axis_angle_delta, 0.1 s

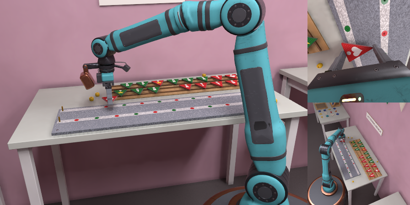R 575 431 60, 0 -1 -100, -97 22 0, 82. Camera -554 694 499, 86 -36 -38, -39 -92 -3

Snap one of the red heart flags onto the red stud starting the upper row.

position: -0.5 2.1 -1.4; rotation: 0.96 0.26 -0.08 0.4; gripper: 7.2
